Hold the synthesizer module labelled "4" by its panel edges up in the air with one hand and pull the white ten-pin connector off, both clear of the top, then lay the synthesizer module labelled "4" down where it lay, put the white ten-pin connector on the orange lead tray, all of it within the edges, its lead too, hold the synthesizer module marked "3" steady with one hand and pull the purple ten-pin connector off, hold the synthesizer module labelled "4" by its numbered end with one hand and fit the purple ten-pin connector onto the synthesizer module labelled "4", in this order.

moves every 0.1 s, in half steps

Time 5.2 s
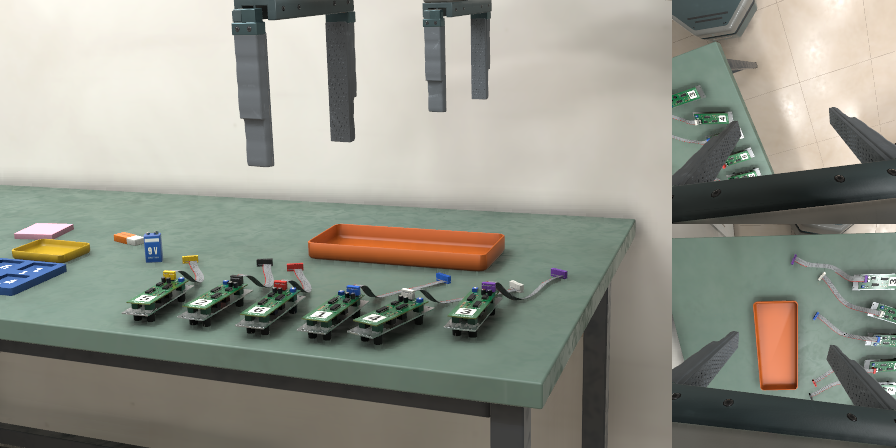C514 R538548622500600500446500416128e619499639 L486540493500600500446500416128e522485416

R503498500500500500460 L503498500500500500460
R501498493497506500460 L506502508500496497460
R495500481497516500460e488484490 L510510519501488490460
R490500465493528499460e482482485 L516522534503480481466
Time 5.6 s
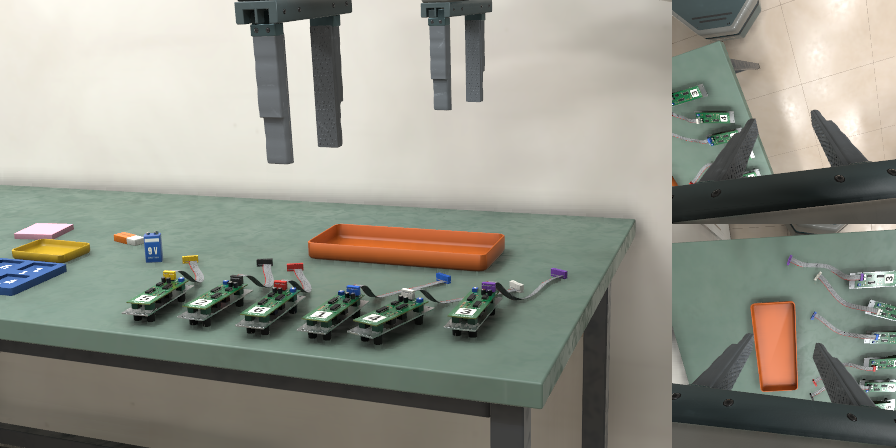C514 R537548620500600499442499419073e619498639 L487541495503600500449502414063e521485417

R485500453493536499460e475484479 L520532545505472475500
R481500445490542499473 L523536551505466473500
R481500442488546498500 L525538555504464470500
R481500442488548498500 L525538555504464470500
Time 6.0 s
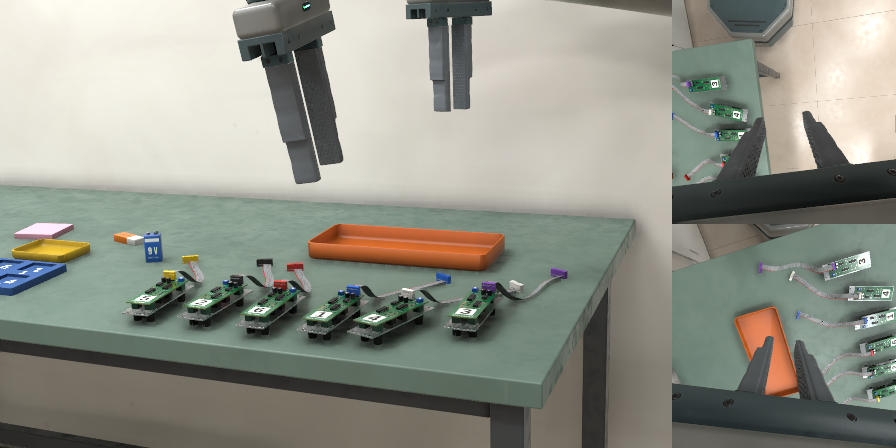C514 R534548611501600493424496436030e616496636 L490548503519598505468511406054e518489424

R482500441487548500500 L525540557504464470500
R480502439487546500500 L525538557504464470500
R480502439487546500500 L525540557504464470500
R480500439488546498500 L526538556506464468500e488534537
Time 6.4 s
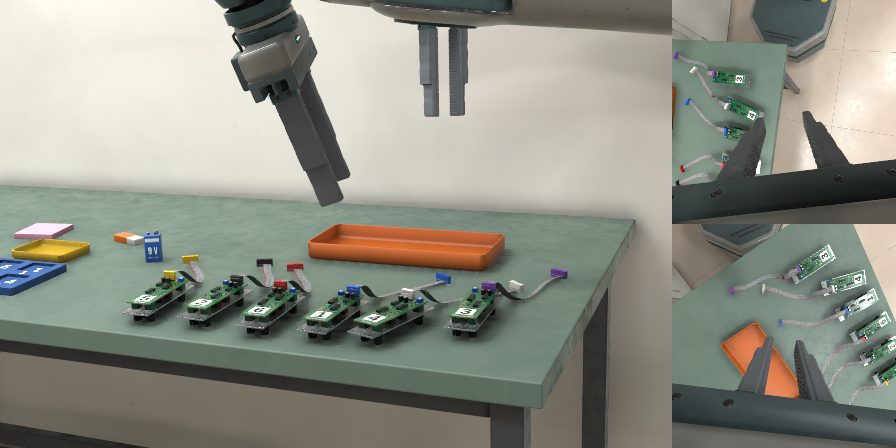C514 R530549601499599487409493459030e612498633 L494555513535593513491517402054e516494431

R479500441490548499500 L525540555507464470500
R481500442490548499500 L525538555506464471500
R481500442488548498500 L525540555506464471500
R482500441487546500500 L525538557504464470500
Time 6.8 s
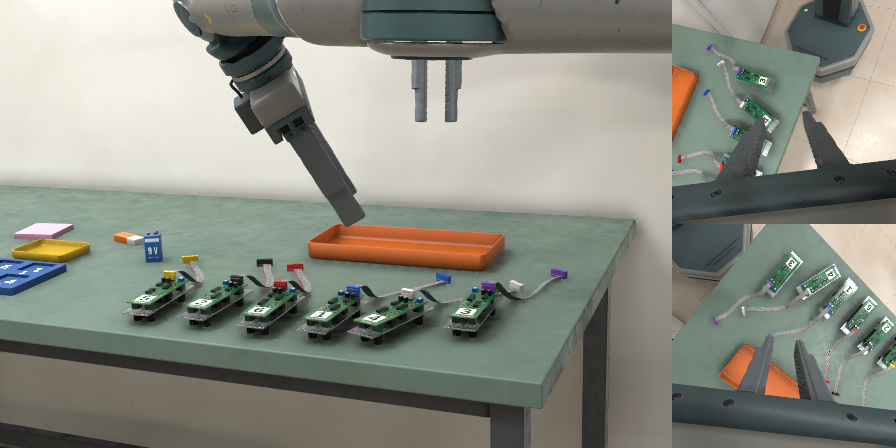C514 R526549591495598482401493487030e609499631 L497562522547585525515520403054e514500434

R481500442487546500500 L525540557506464468500
R480502439487546500500 L525540557506464468500
R479500441488546498500 L525540555504464470500
R480500439488546498500 L525538555504464470500e498546514
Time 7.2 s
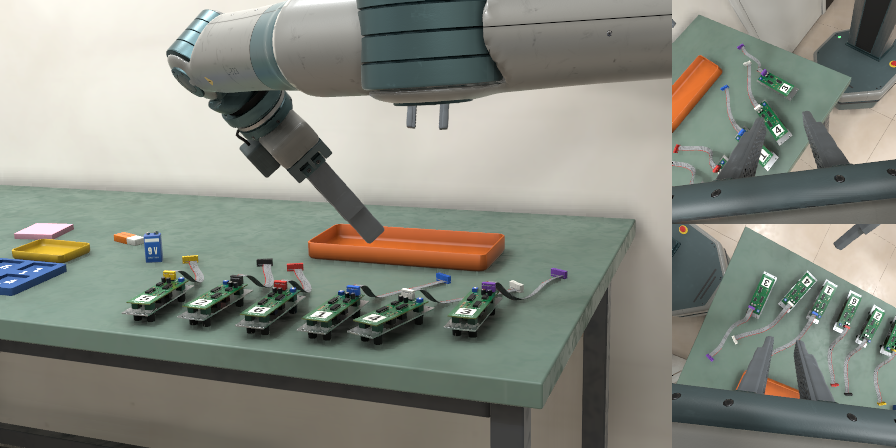C514 R522550581490597477401494514030e607500628 L501569531555575537538517409054e514508437

R479500441490548499500 L525538555504464470500e500546513
R482500441490548499500 L525538557507462470500e502548504
R481500442489548501500 L525540557507462470500
R481500442487546500500 L526542556504464470500
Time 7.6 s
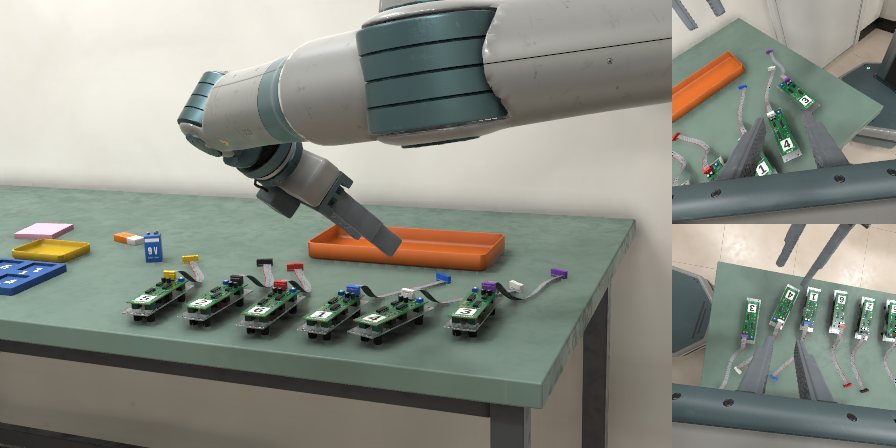C514 R518550571484596475409496542030e604501626 L504576541558563552559511420054e514516437

R481500442487546500500 L526544556504464470500
R484500447490540499500 L532552561505468473500e509576511
R488500456493534499500 L537564565505470475500
R492498472494522500500 L538566561504478483500
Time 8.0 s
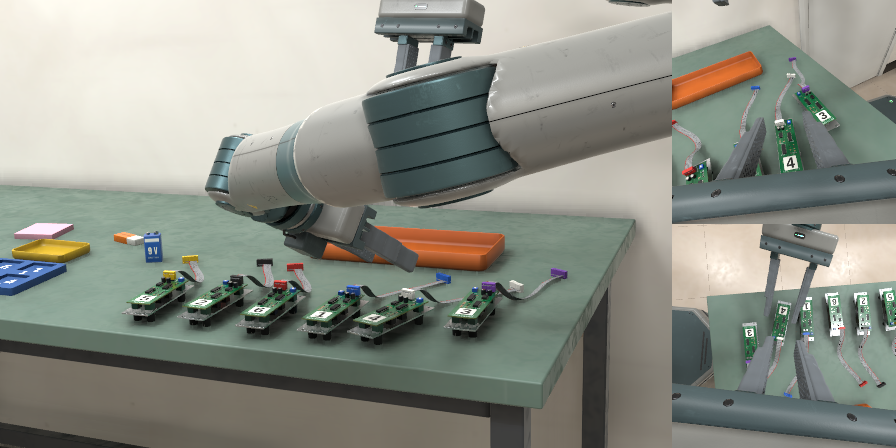C514 R515550562479594474421499561030e602501623 L509585551557552564574502433054e515527438

R496498486 L535564548
R501498496497504500500 L526544532e508546522
L517524517
L508508506500498500500
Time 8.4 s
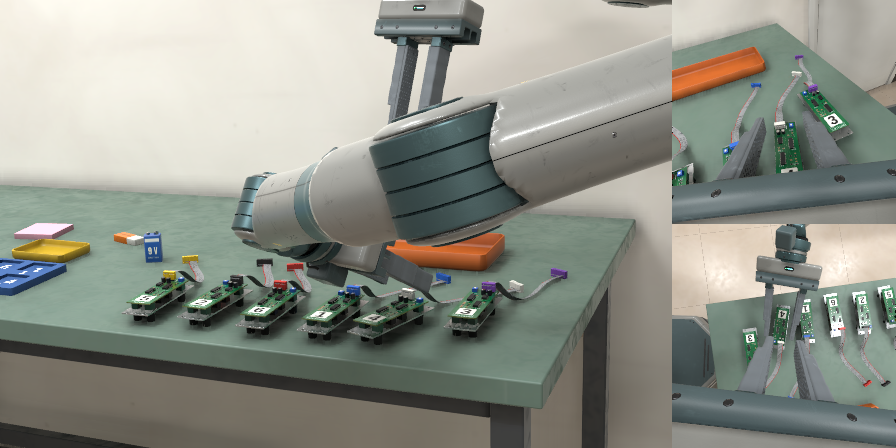C514 R515551561478594474423500564030e602501622 L513593557556550566576500435054e517535441

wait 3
L503498500
hold
R504496501
R506496502 L506496500
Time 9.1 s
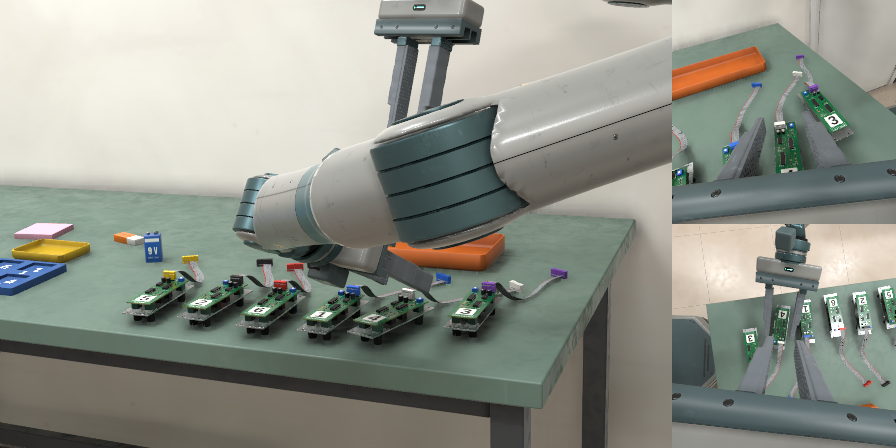C514 R515551561478594474423500564030e602501622 L513593557555550566577500436054e517535440

hold
hold
hold
R501500498500498500500 L506514508
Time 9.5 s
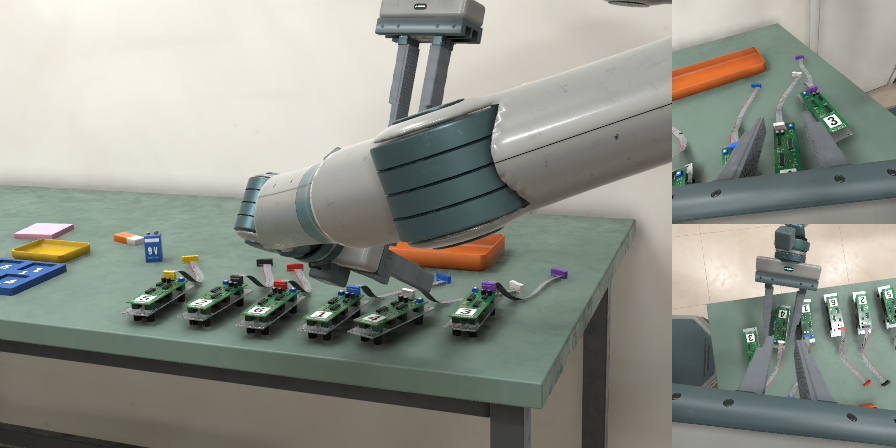C514 R515550561478594474423500564030e602501623 L513593557555550566577500436054e517535440

R500500497500494500500 L510532513
R500502497 L514548517
R500500500 L513550519
L513546516
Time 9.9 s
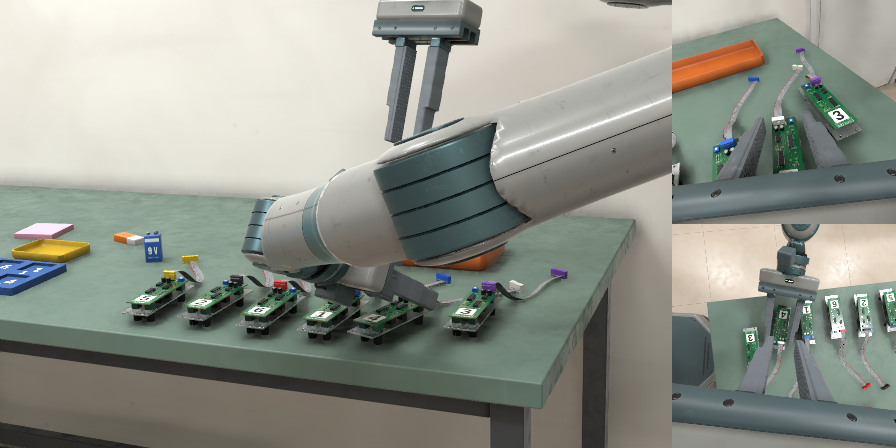C514 R514551561479594473421500562030e601502622 L515601559556550566577500436054e518539443

L511538512
L508522506
L507510504
hold
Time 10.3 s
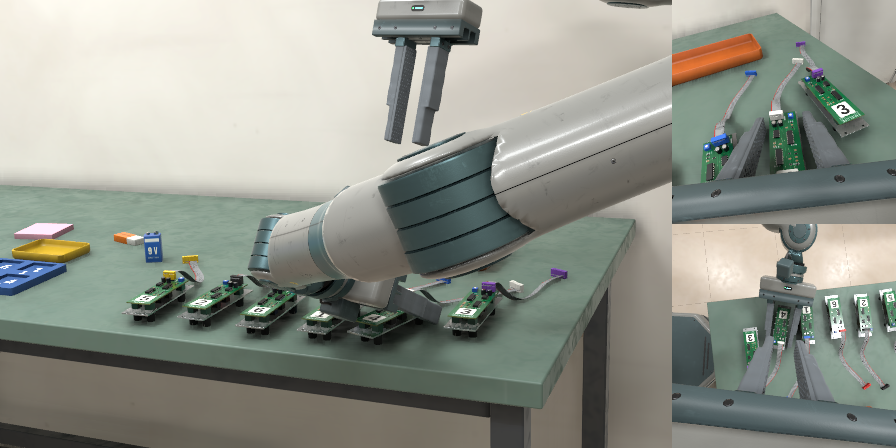C514 R514551561479594473421500562030e601502622 L516605560555550566577500436054e518543445

hold
hold
L503498500500502500460
L503498500500502500460
L502498501500500500460
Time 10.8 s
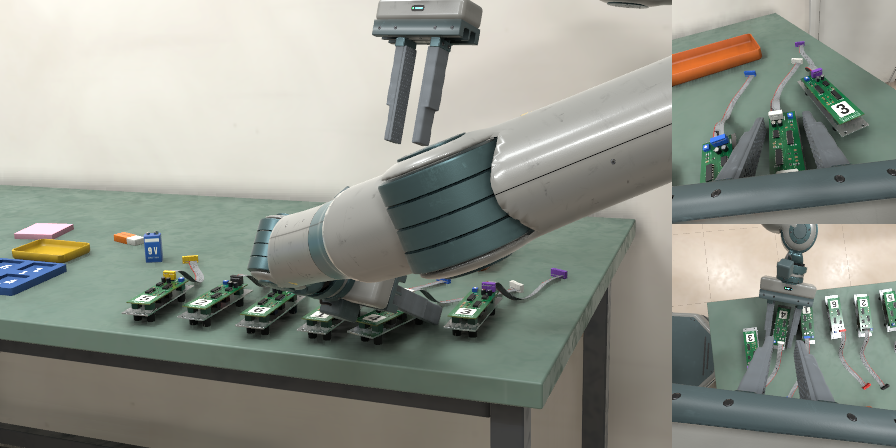C514 R514551561479594473422500562030e601502622 L516605560556550566576500435054e519543446

hold
hold
L504498498500500500490
L503484500500500500490
L503460500500500500490e493476499
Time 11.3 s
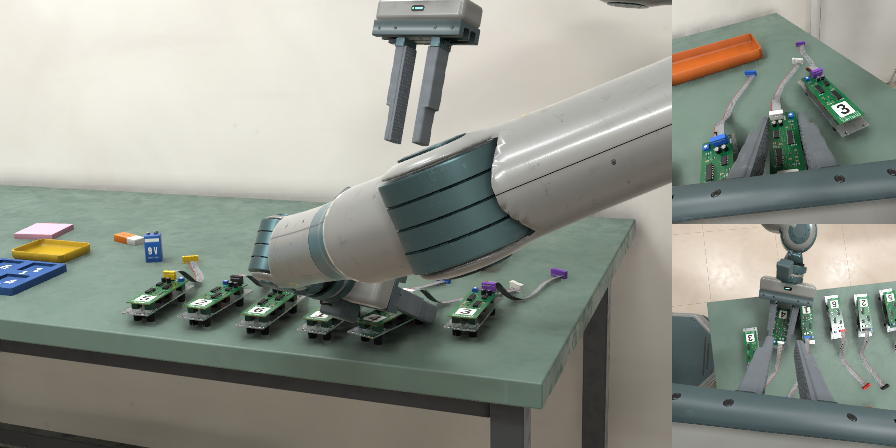C514 R514551561479594473422500562030e601502622 L516605560556550566577500436039e519543445

L502426501
L503398500500498500500
L503380500
L503372500500498500500
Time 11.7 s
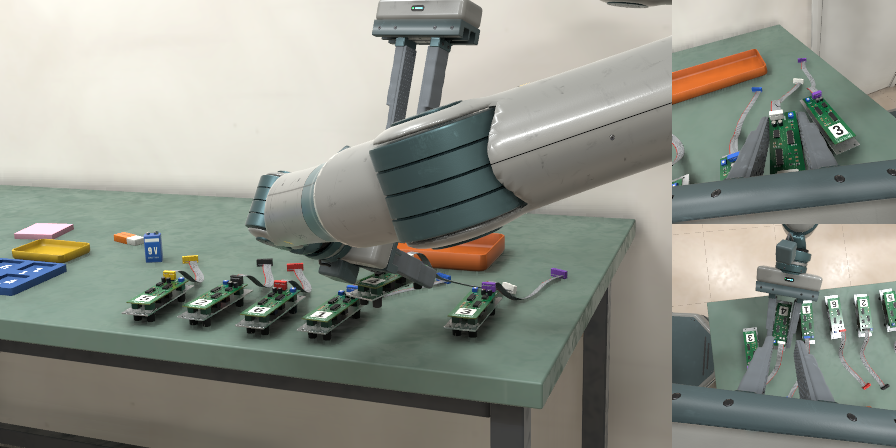C514 R514551561479594473421500562030e601502622 L516591560555550567577500437039e517535441

L503370500500498500500e486430486
L503370500
L504382501500498500500
L504404501500498500500
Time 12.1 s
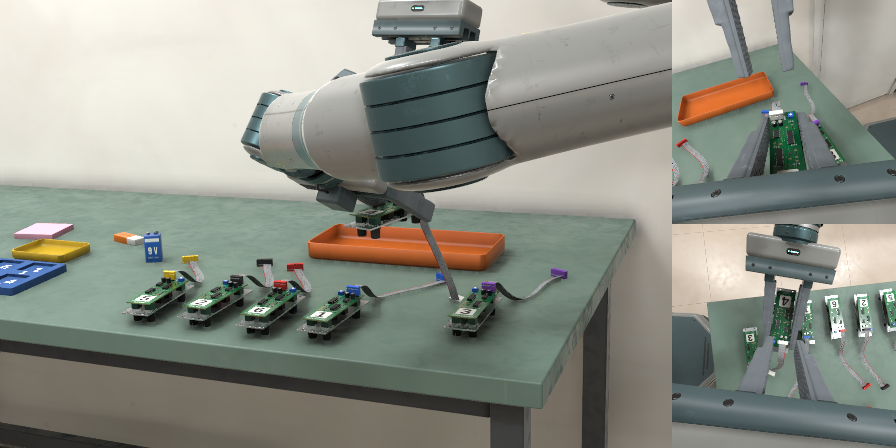C514 R514551561479594473422500562030e601502622 L516569560554550568578500438039e515523438

L504434501
L503464500
L503484500
hold
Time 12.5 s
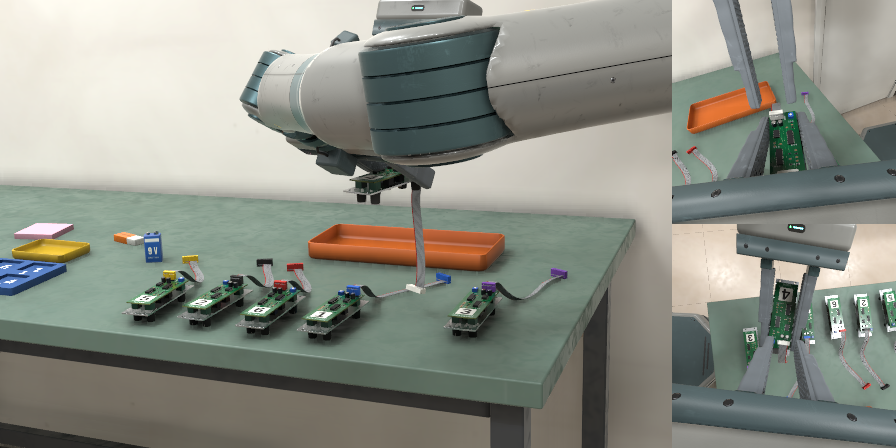C514 R514551561479594473422500562030e601502622 L516561560554550568579500438039e514519437

hold
hold
hold
hold
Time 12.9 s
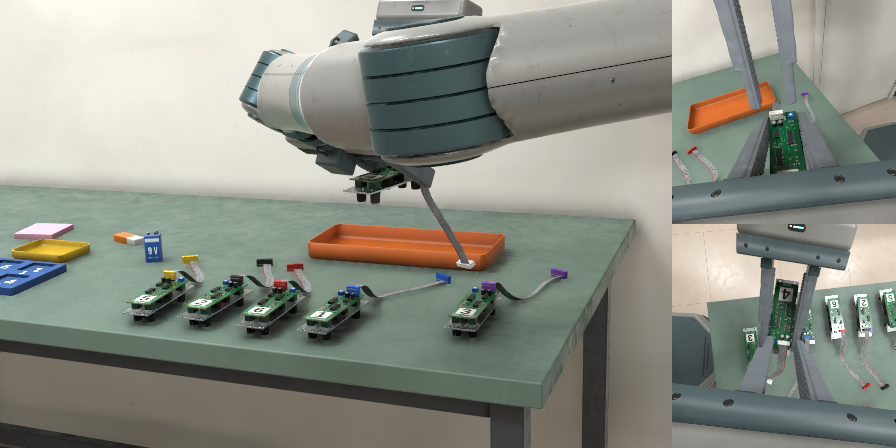C514 R514551561479594473421500562030e601502622 L516561560554550568579500438039e514519437

hold
R504506501
R504516501
R504524501502498501500
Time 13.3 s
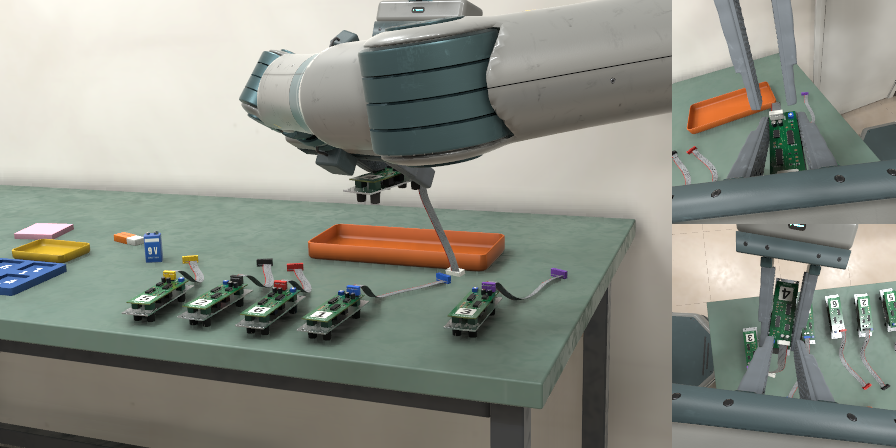C514 R514552561479594473421500562030e601502622 L516561560554550568579500438039e514519437

R503524503
R502516501
R502508501
hold
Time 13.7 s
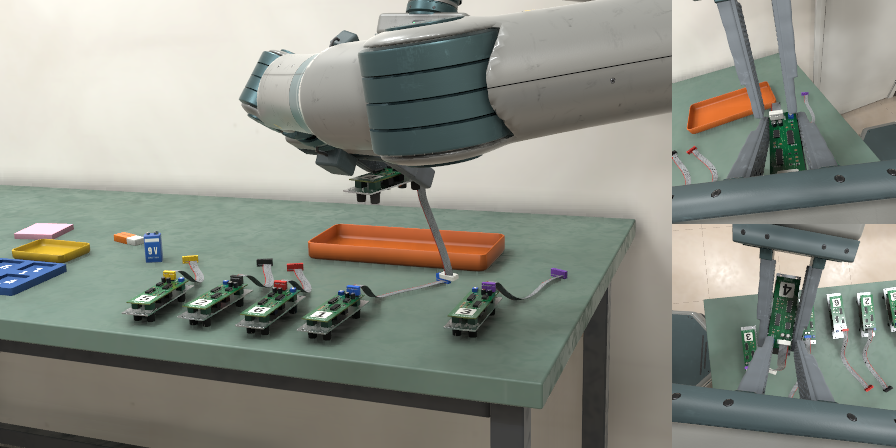C514 R514555561479594473421500561030e601504622 L516561561554550568579500438039e514519437

hold
R504498501500500500470
hold
hold
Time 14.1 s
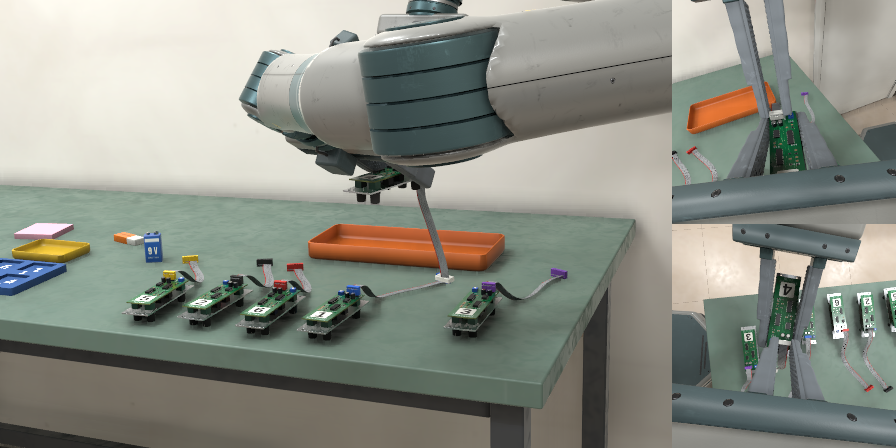C514 R514555561479594474421500561017e601504623 L516561561554550568579500438039e514519437

hold
R503494500
R503488500
R503480500
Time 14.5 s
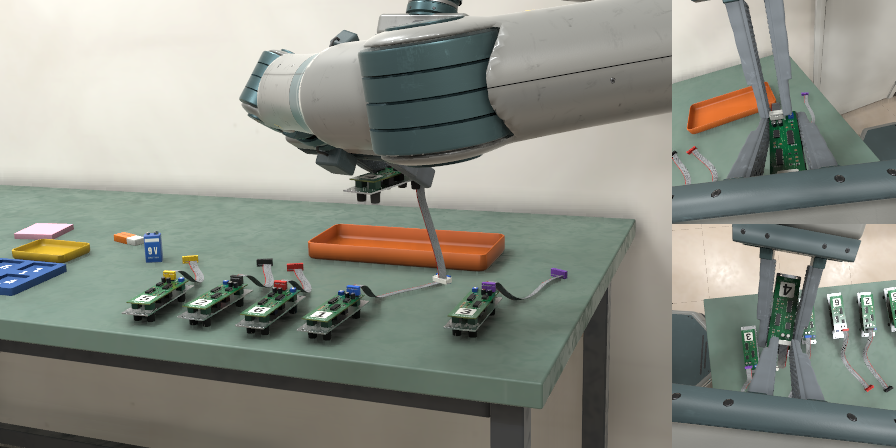C514 R514555561479594474421500561017e601504622 L516561561554550568579500438039e514519437

R503476500
R503470500
R503464500
R503464500
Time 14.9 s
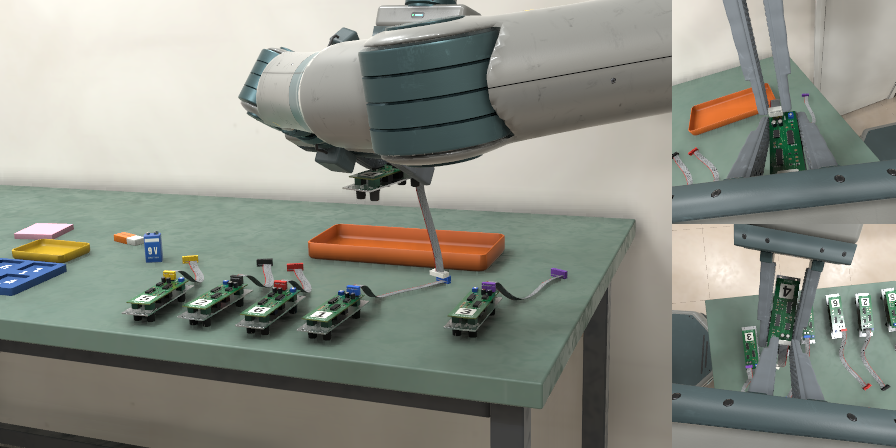C514 R514551561479594474421499561017e601502622 L516561560554550568579500438039e514519436

R506480502
hold
hold
hold
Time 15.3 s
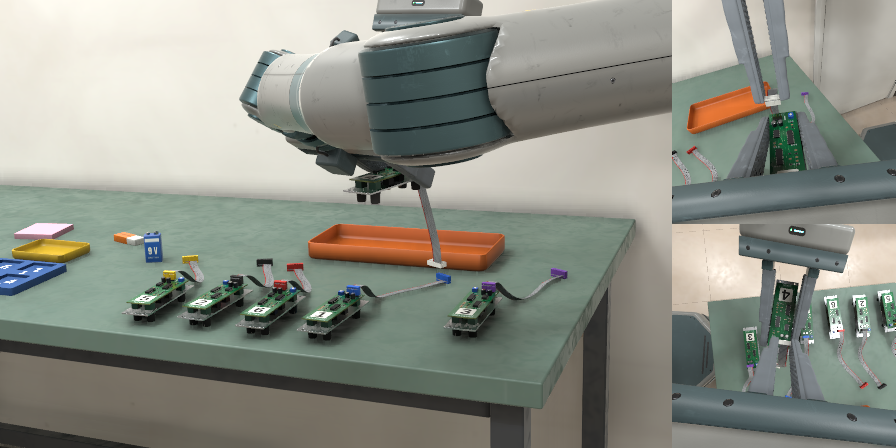C514 R514549561479594473421500561017e601501622 L516561561554550568579500438039e514519437

hold
hold
R506486518501510498500 L503526500
R509472539501518496500 L503558500
